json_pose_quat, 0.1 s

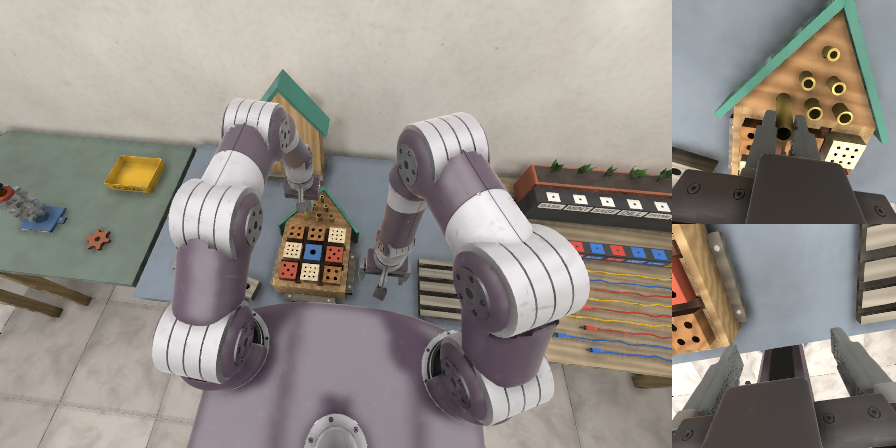R 298 -82 978, 0 0 -100, 0 -100 0, 94. L 505 156 964, 0 -1 -100, 0 -100 1, 18. Base. Camera 8 8 1761, 49 5 -87, 11 -99 0
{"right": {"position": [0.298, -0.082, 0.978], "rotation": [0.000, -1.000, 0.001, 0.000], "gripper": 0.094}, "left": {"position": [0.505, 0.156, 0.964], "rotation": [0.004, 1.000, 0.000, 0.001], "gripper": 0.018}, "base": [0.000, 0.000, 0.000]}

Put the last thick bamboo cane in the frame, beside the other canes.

{"right": {"position": [0.298, -0.082, 0.977]}, "left": {"position": [0.505, 0.156, 0.942], "rotation": [0.004, 1.000, 0.000, 0.002], "gripper": 0.000}}
